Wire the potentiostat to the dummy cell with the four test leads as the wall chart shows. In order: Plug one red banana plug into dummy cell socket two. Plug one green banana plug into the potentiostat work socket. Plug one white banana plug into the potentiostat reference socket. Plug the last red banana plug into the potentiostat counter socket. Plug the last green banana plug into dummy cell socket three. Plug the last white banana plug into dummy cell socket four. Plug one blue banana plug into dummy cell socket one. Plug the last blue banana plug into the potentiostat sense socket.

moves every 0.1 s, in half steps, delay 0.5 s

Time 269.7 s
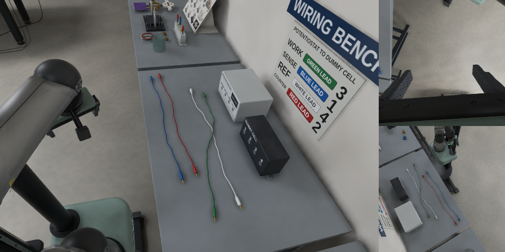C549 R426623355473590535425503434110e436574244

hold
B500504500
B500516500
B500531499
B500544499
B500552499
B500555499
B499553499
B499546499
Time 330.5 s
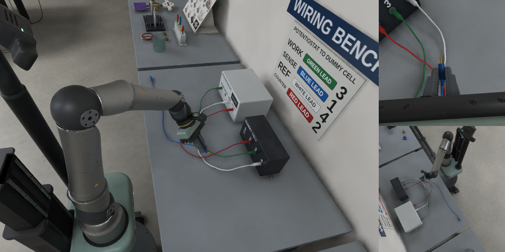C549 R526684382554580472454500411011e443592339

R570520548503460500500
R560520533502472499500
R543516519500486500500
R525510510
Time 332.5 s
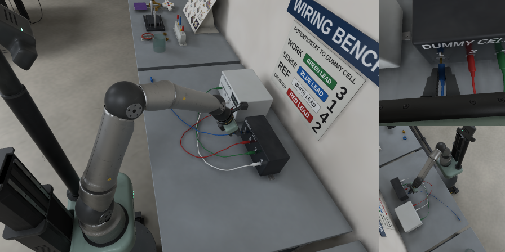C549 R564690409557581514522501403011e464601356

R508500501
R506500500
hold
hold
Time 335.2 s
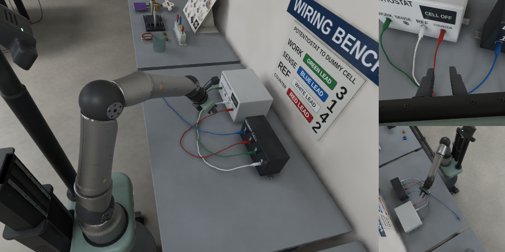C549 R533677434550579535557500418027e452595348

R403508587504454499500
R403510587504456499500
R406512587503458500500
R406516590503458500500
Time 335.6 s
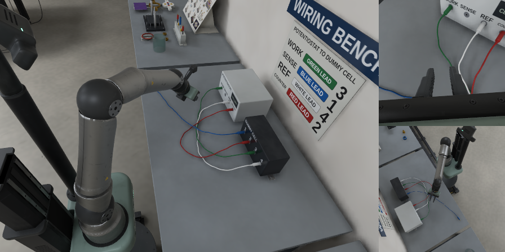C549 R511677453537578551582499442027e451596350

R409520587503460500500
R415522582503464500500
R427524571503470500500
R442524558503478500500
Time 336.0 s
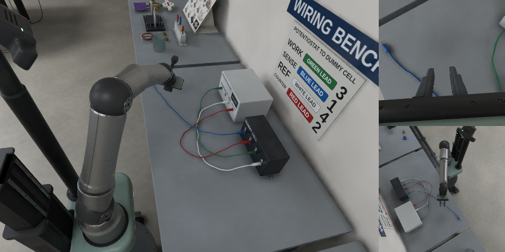C549 R489679473517576563597500474027e456599356

R463522543501486502500
R478518527501490502500
R494510511
hold
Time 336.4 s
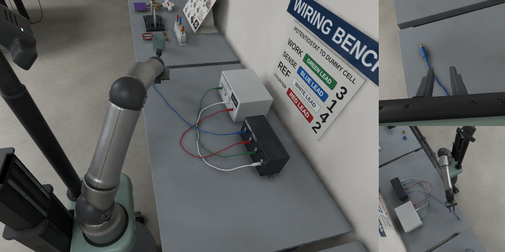C549 R469683492497575566600500504027e463607369

hold
hold
R498514513
R497530524
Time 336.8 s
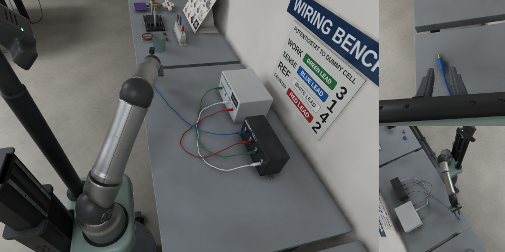C549 R459688502488575566598500518027e466615378

R496542530
R497542527
R494536518
R498522510
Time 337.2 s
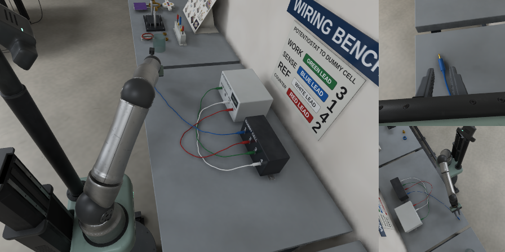C549 R459689503488574566598500518027e467615379

R500510506
hold
hold
hold
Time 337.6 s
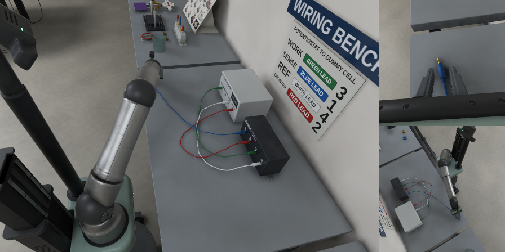C549 R458698509488574566598500518027e467621385

R499500498500500500473
hold
R500500500
hold
R506492498500502500500
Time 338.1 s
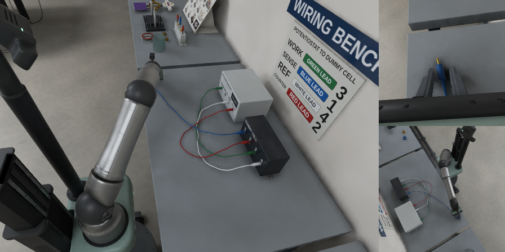C549 R458700510488574566598500518027e467623387

R515476493500504500500
R531460484500512500500
R551452474500526500500
R574452463500538500500
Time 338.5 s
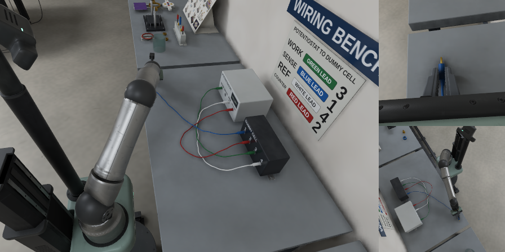C549 R458700510488574566598500518011e467623387

R587458454500546500500
R594468450500550500500
R593476449499552498500
R594484450499554498500
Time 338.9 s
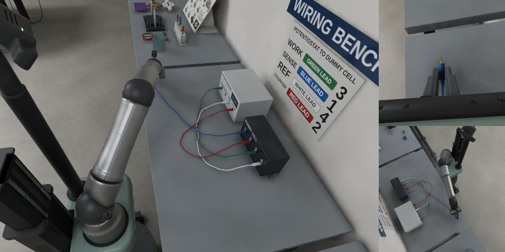C549 R463694507493574567599500510011e466620384

R592490450500554500500
R590496451500552500500
R591498453499552498500
R591502453497552500500
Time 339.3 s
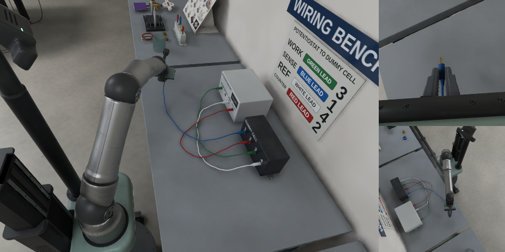C549 R483685497517574565597501475010e457610377

R594506453499552498500
R600510453499552498500
R601512455500552500500
R599516462500548500500
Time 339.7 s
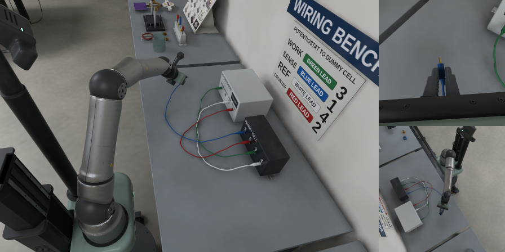C549 R503683486541574553579501439010e447607376

R588518474499540498500
R572520485499528498500
R551516495500514500500
R530510498
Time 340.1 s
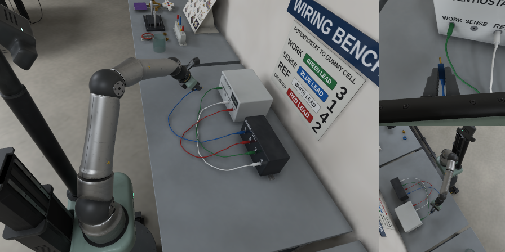C549 R525684475558575533548500412010e444611382

R511504501
hold
hold
hold
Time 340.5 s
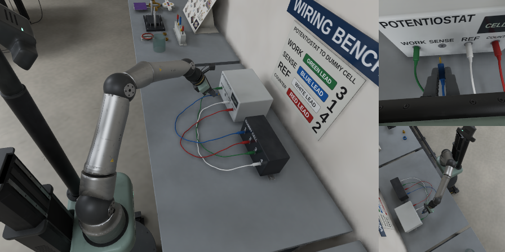C549 R543688470565574515523500403010e450621391

R508498503500500497500
R517498507
R518502506
R520502504
R520500504
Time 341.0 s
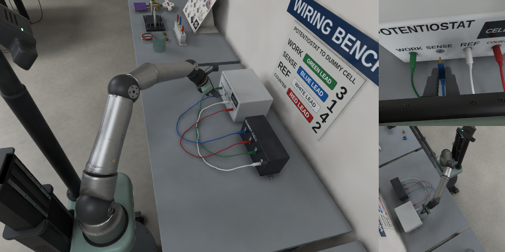C549 R546689470565575515523500403010e453623393

R527500503
R534500505
R541500504
R546502505
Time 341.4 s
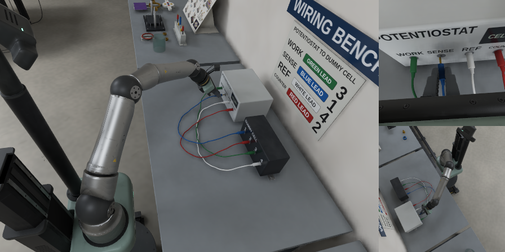C549 R548689471566574515523500403010e454625394

R544500505
R531500502
R517500498
R514498498
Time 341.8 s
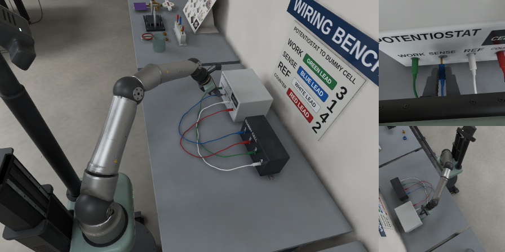C549 R549689472564576515523500403012e457626394

hold
hold
R503498495
R489498494
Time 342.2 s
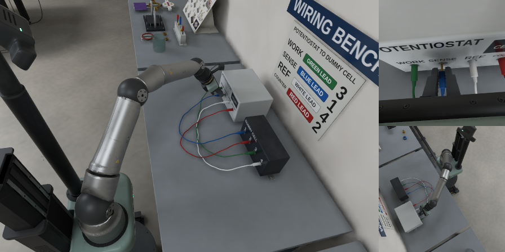C549 R552689473564576515523500403011e459628395

R476500494
R470500496
R483500496
hold
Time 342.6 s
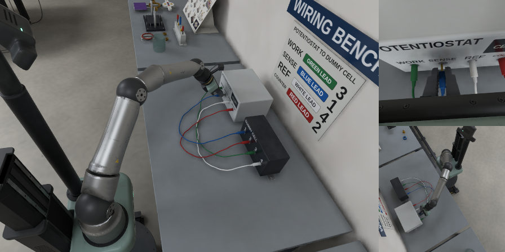C549 R552689472564575515523500403011e458627395

hold
hold
R506496500500500503500
R510492499498500507500
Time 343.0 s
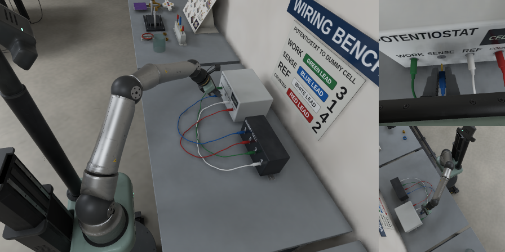C549 R548689471566574515523500403011e454625394

R513494500
R513498502
R517502504
R517504504
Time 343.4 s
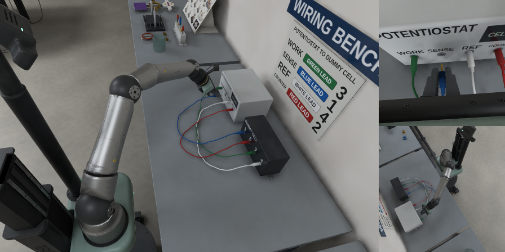C549 R547689471566574515523500403011e453624394

R514504504
R511500504
hold
R503498500
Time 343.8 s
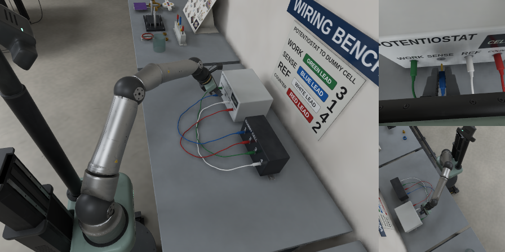C549 R550688471563576515523500403011e457625393

hold
hold
R503498500502500499511
hold
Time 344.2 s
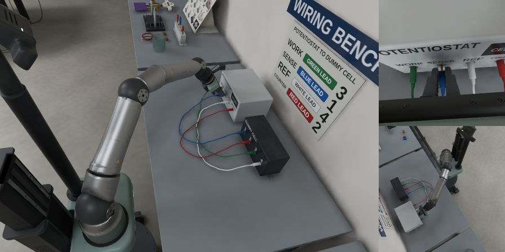C549 R553688472563576515523500403011e460627394

hold
hold
hold
hold
R497500500
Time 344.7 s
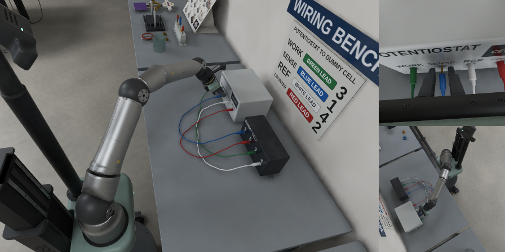C549 R553688472563576515523500403022e460627394

R487504498500500497500
R480506496
R486504496500500497500
hold
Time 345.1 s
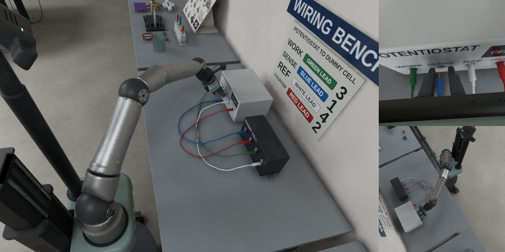C549 R553688472564576515523500403022e460627394

hold
hold
hold
hold
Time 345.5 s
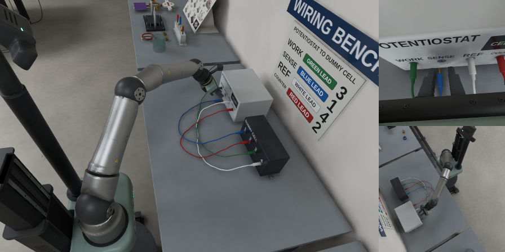C549 R551689472565575515523500403022e457626394

R500500500500500500478
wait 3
R504500502
R514500504
R522500504
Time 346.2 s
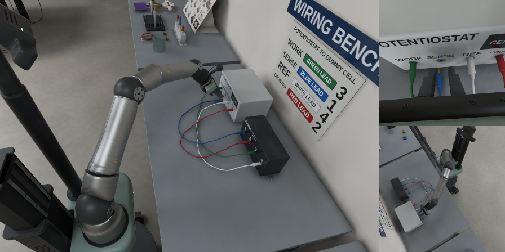C549 R550689471565574515523500403020e456626394

R521500506
hold
R496500498
R492500497
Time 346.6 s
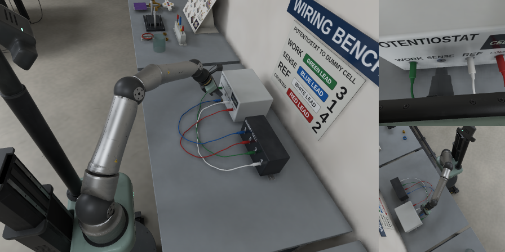C549 R551689472565574515523500403000e457626394

hold
hold
hold
hold
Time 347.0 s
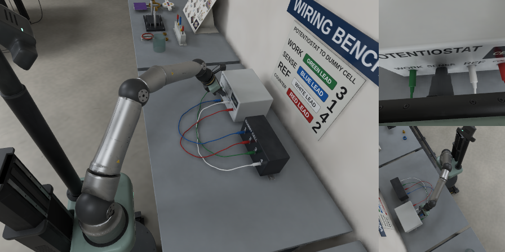C549 R554689472565574515523500403000e460628395

R501500502
R504498502
R510498502
R513500502
R507504502
hold
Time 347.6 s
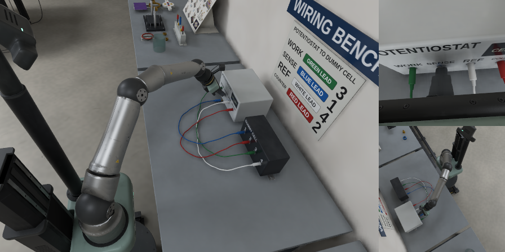C549 R553689472565574515523500403000e459627395

R500504500
R493504498
R492502499
R494500500
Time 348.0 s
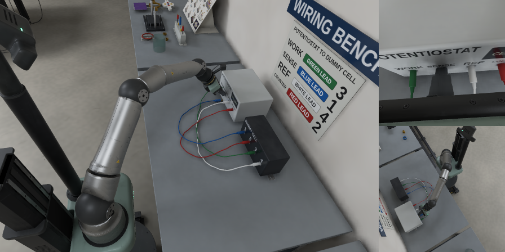C549 R554689472565575515523500403000e460628395

hold
hold
R490504501500502500528
R482510500
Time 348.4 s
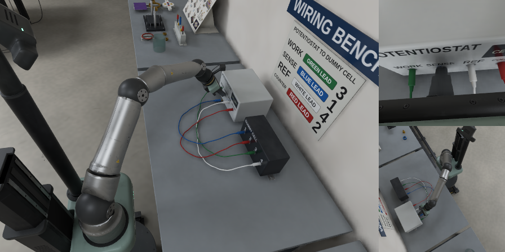C549 R554689472565574515523500403000e459628395

R479518503
R481528503
R486534502
R493534501
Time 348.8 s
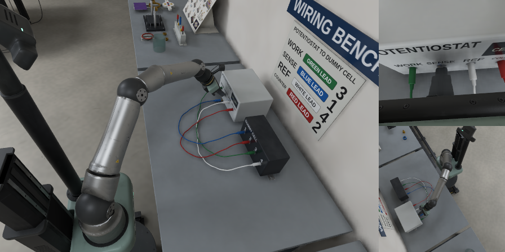C549 R553689472565574515523500403000e459627395

R498528501
R503522500
R503510500
hold
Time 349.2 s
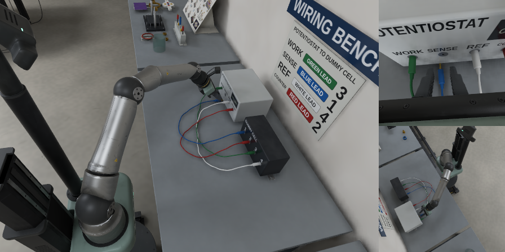C549 R549694472565574515522500402028e455627396

hold
R500500500500500500472
hold
hold
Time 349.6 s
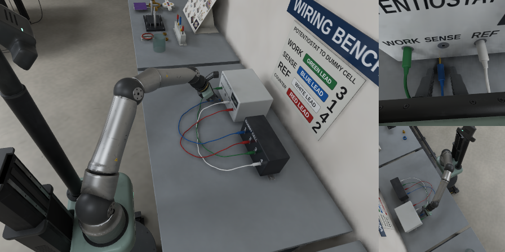C549 R548700473565574515522500402028e455629397

hold
R497498500
R490492498
R483482493
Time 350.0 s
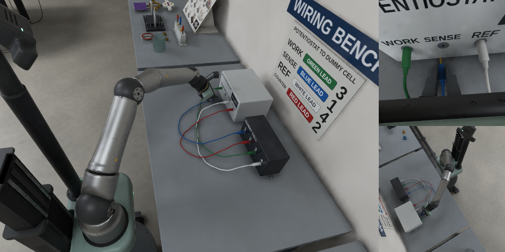C549 R549700473565574515522500402011e455630397

R479470491
R478464490
R487464491
R496470493
R506482498
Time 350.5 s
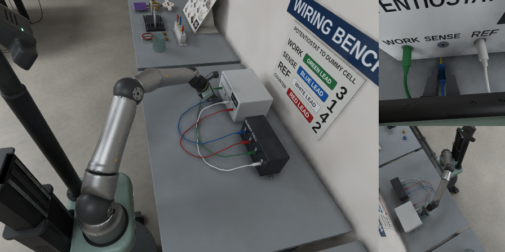C549 R548699472565574515522500402011e454629397

R511494501
R508500501
R503500500
hold
